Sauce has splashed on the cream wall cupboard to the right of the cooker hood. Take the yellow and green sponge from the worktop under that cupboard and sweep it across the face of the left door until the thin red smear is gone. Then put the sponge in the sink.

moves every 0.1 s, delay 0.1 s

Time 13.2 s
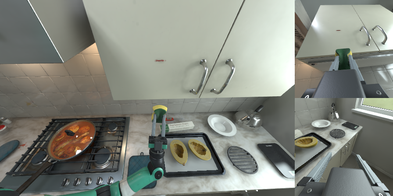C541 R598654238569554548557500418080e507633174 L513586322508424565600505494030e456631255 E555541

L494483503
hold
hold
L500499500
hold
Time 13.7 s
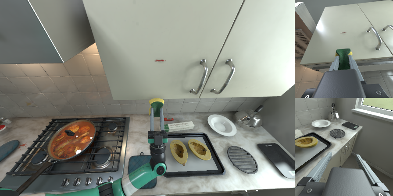C541 R598654238569554548557500418080e507633174 L510577324498423564600500503030e458630257 E555541

L500497500
L501483500
L501466500
L502447500
L503434501
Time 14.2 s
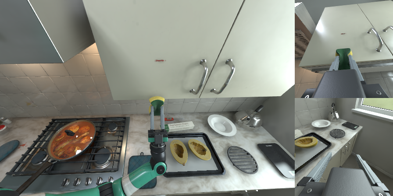C541 R598654238569554548557500418080e507633174 L510573324498423564600500503030e459630257 E555541

L503427501
L503424502
L502424503
L501426505
L500436509
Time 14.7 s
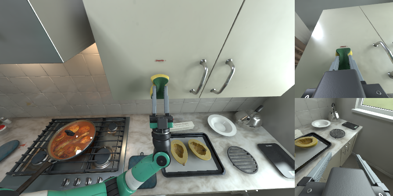C541 R598654238569554548557500418080e507633174 L511546325498424565600500504030e467625261 E555541

L500450514
L500468517
L500484519
L499495515
L499500510
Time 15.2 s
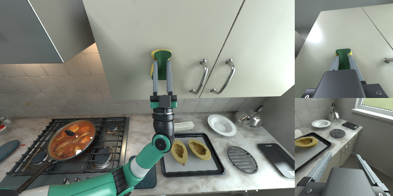C541 R598654237569554548557500418080e507633174 L511528330498423564600500503030e475617268 E555541

L499502506
L500503505
L500504505
L500504504
L499505504
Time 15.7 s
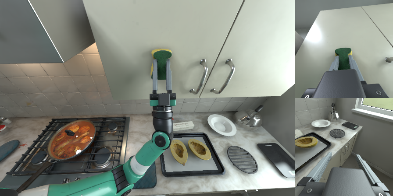C541 R598654237569554548557500418080e507633174 L511528331498423564600500503030e474617269 E555541

L499505504
L499505504
L500506504
L500506504
L500506504
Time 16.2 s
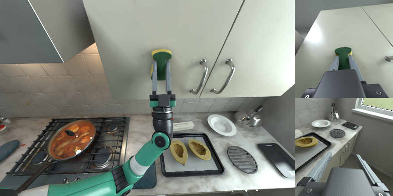C541 R598654238569554548557500418080e507633174 L511529331498423564600500503030e474618268 E555541

L500507504
L500507504
L500507504
L500507504
L500507504
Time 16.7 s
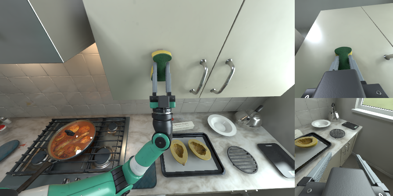C541 R598654238569554548557500418080e507633174 L511531332498423563600500503030e473618268 E555541

L499508504
L499508504
L499508504
L500508504
L500508503
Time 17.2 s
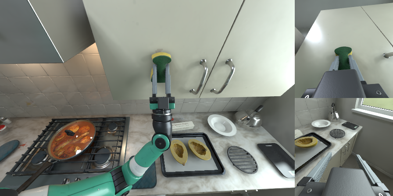C541 R598654238569554548557500418080e507633174 L511532332498423563600500503030e472619268 E555541

L500509503
L500509503
L500510504
L500510504
L500511504
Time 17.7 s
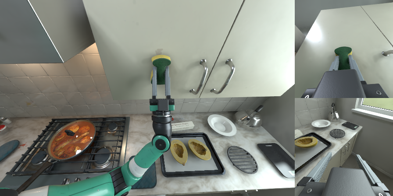C541 R598654238569554548557500418080e507633174 L511534332498423563600500503030e472620267 E555541

L500511503
L500512503
L500513503
L499515503
L499516503
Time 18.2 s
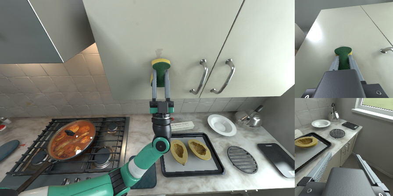C541 R598654238569554548557500418080e507633174 L511537332498423563600500503030e470621267 E555541

L499518503
L500519504
L500521504
L500523503
L500526503
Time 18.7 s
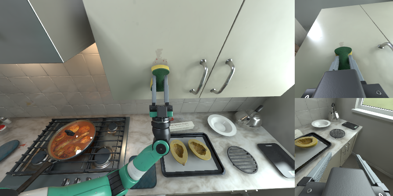C541 R598654238569554548557500418080e507633174 L511543332498423563600500503030e468623265 E555541

L500529503
L500532503
L500535503
L499539503
L499543503
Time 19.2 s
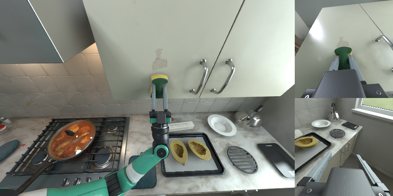C541 R598654238569554548557500418080e507633174 L511553332498423564600500503030e465625263 E555541

L499548503
L499553503
L500559503
L500563501
L500558489
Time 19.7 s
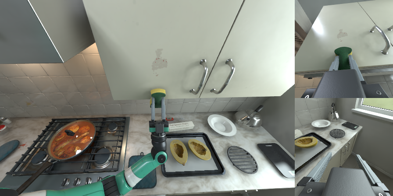C541 R598654237569554548557500418080e507633174 L511570332498423564600500503030e462628261 E555541

L500548476
L500532474
hold
hold
hold
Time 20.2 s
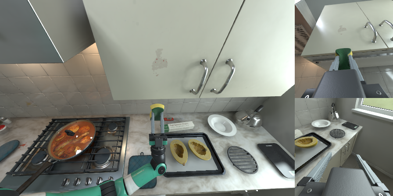C541 R598654238569554548557500418080e507633174 L511587326498423564600500503030e460629258 E555541

hold
hold
hold
hold
hold
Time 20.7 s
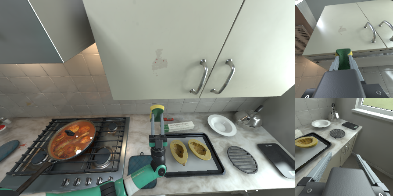C541 R598654238569554548557500418080e507633174 L511587325498423564600500503030e460630257 E555541

hold
hold
hold
L501484500
L501467500
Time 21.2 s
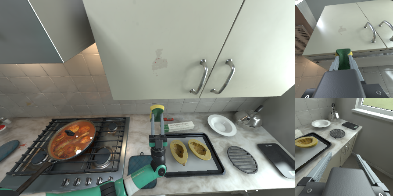C541 R598654238569554548557500418080e507633174 L511587325498423564600500503030e460630257 E555541

L502448500
L502437500
L501431499
L501428499
L501427499
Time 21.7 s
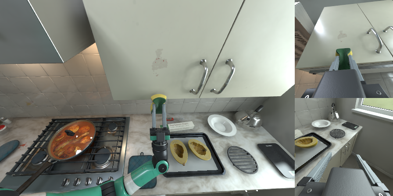C541 R598654238569554548557500418080e507633174 L512570325498424565600500503029e461629258 E555541

L501427500
L501427500
L501427501
L501427502
L501429504
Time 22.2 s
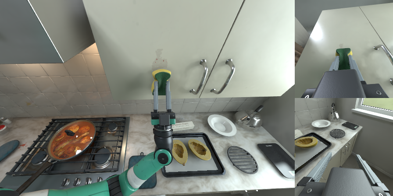C541 R598654238569554548557500418080e507633174 L512545325498424565600500503029e469623262 E555541

L501439508
L500452512
L500470516
L499485518500500501500
L499497514
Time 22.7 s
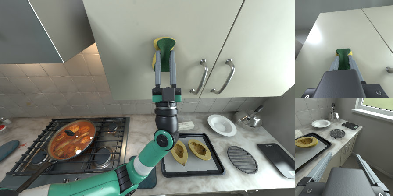C541 R598654238569554548557500418080e507633174 L512520329498423564600500503030e479613269 E555541

L499504510
L500509507
L500513505
L500517505
L500520504
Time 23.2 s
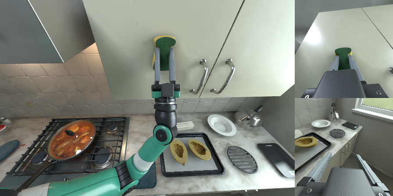C541 R598654238569554548557500418080e507633174 L512520331498423564600500503030e478613271 E555541

L500522504
L500524504
L499526504
L499527504
L499529504
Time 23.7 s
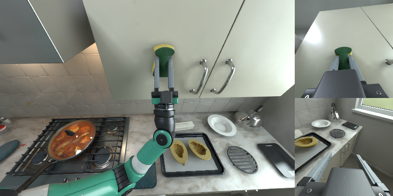C541 R598654238569554548557500418080e507633174 L512526331498423564600501503030e475616269 E555541

L500531504
L500533503
L500534503
L500536503
L500538503
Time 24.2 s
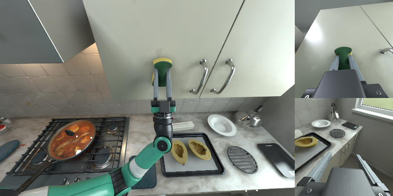C541 R598654238569554548557500418080e507633174 L512537332498423564600501503030e471620267 E555541

L499540503
L499541503
L499543503
L499544503
L500546503
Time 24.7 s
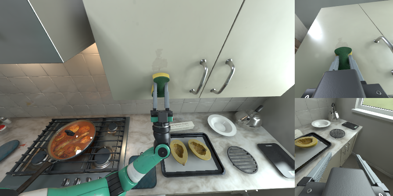C541 R598654238569554548557500418080e507633174 L512550332498423564600501504030e466624264 E555541

L500548503
L500550503
L499552503
L499553503
L499554501
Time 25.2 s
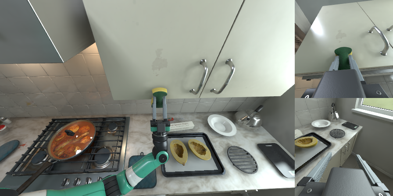C541 R598654237569554548557500418080e507633174 L512568332498423564600500504030e463627262 E555541

L500551489
L500543476
L501530474
hold
L500507492
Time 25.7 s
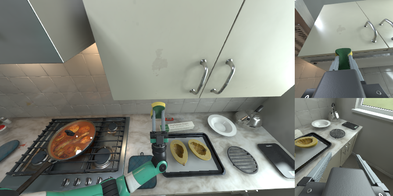C541 R598654237569554548557500418080e507633174 L512586327498423564600501503030e461629259 E555541

hold
hold
hold
hold
hold
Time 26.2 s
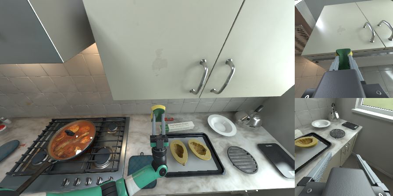C541 R598654238569554548557500418080e507633174 L512588325498424564600501503030e461629258 E555541

hold
hold
hold
hold
L505512497500504501500
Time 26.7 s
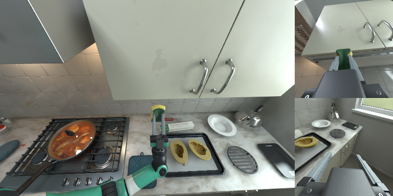C541 R598654238569554548557500418080e507633174 L512588325498424564600501503029e461629258 E555541

L511523494499508502500
L519529492498515504500
L524527491497520506500
L528522492496523507500
L530519492496525508500
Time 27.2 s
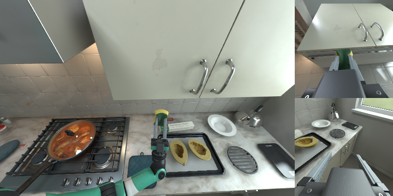C541 R598654238569554548557500418080e507633174 L517595323508425565600504491029e459630257 E555541

L530517492495525509500
L530516492494525509500
L530516491492524510500
L530516490491523511500
L529518489490522512500
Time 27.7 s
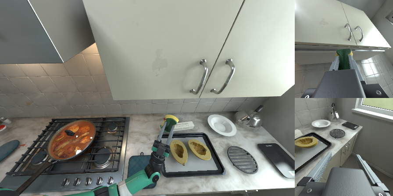C541 R598654238569554548557500418080e507633174 L528601320537431563591512460029e453633254 E555541

L527520489489522514500
L525522489488520515500
L522523489487519515500
L519526489486517516500
L516528489485515516500
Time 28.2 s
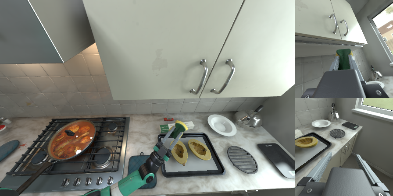C541 R598654238569554548557500418080e507633174 L538608316562447558575518436029e446635251 E555541

L512530491483513517500
L509530492483511517500
L506526493486509515500
L502522495488506513500
L500518497490503510500
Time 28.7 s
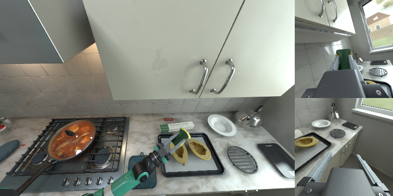C541 R598654238569554548557500418080e507633174 L543619313582476552556517419029e440636249 E555541

L499515499491502509500
L497516499491501509500
L494521500488500512500
L490527501485500515500
L485531502483498517500
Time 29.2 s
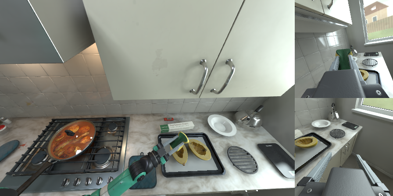C541 R598654238569554548557500418080e507633174 L543626312586494551551513415029e438637248 E555541

L480533503481496518500
L476532504481494518500
L473531505481493517500
L472527505483492515500
L474522504485492513500
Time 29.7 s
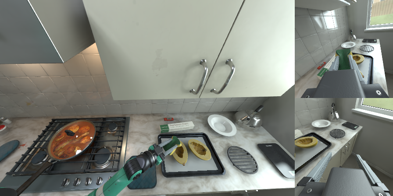C541 R598654238569554548557500418080e507633174 L536638313581526552553505415029e436637247 E555541

L482514503
L490508502494496505500
hold
hold
L500500500
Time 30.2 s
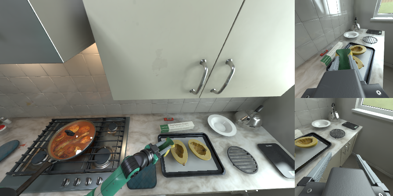C541 R598654238569554548557500418080e507633174 L529644314573542553559500419029e436637247 E555541

hold
hold
hold
hold
hold
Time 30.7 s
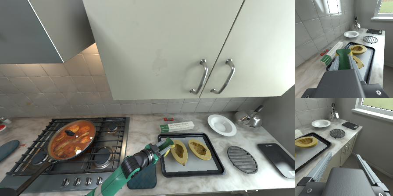C541 R598654238569554548557500418080e507633174 L529644314573542554559500419029e437637247 E555541

hold
hold
B497502500
B491507500
B483514500
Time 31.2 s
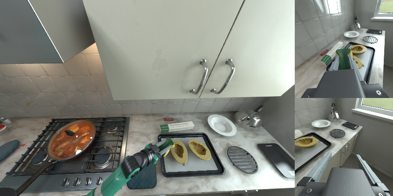C541 R598654238569554548557500418080e506633174 L529644314573542554559500419029e436637247 E555541

B475520500
B468525500
B462530501
B457534501
B452538500
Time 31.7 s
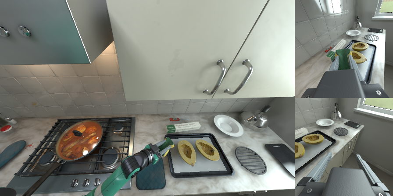C541 R598653243569554548557500418080e504632179 L528643319573542554560500420029e433636252 E555541

B448541500
B445543500
B443545501
B442546501
B442546501
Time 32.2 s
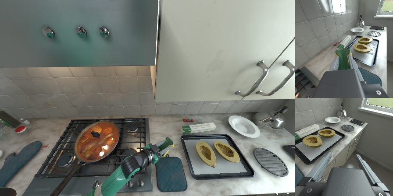C541 R594655236570554547556500417080e501634174 L525645313574542553558500419029e432637248 E555541

B444544500
B446542500
B449540500
B453537501
B458534501
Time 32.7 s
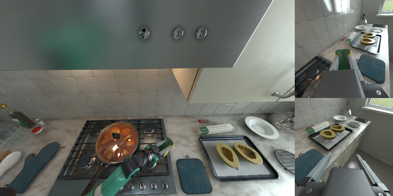C542 R597657238569554548558500418080e505636174 L526647314573542554560500420029e435640247 E555541

B464529500
B470524500
B477518500
B484512500
B492506500
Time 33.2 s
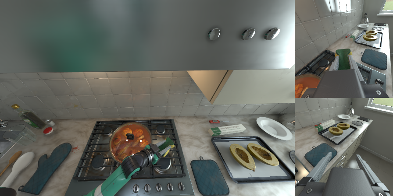C542 R600657238569554548557500418080e507636174 L531647314573542554559500419029e437639247 E555541

B497503500
B497502500
B493504500
B489507500
B485510500
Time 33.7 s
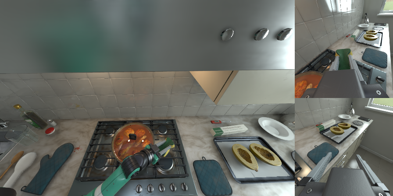C541 R602653240568554549558500419080e511632175 L531643315572542555561500421029e440636246 E555541

B482512500
B478514500
B475516500
B472518500
B469520500
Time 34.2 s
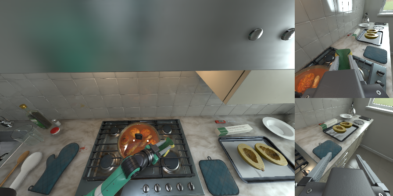C541 R598658242569554549558500418080e507637177 L528648317573542554560500420029e436641250 E555541

B465522500
B462524501
B459526501
B457528500
B454530500
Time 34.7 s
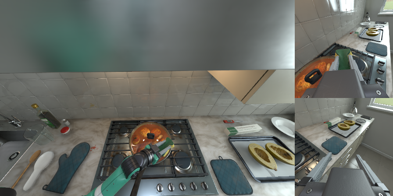C542 R595657233569554548557500418080e503636169 L525647309573542554559500419029e433640242 E555541

B452531500
B449532500
B446534500
B444536500
B442537500
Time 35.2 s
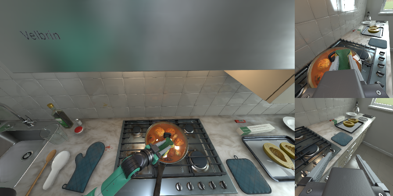C541 R596655237569554548557500418080e505634173 L527644313573542554559500419029e434637246 E555541

B441538500
B439539501
B437540501
B436541500
B435542500
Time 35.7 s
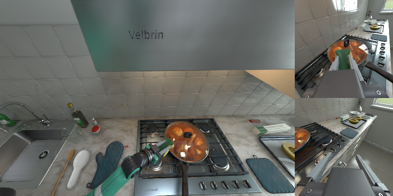C542 R596656238569554548557500418080e504635175 L526646314573542554559500420029e434639247 E555541

B434543500
B433543500
B433543500
B432543500
B432544500
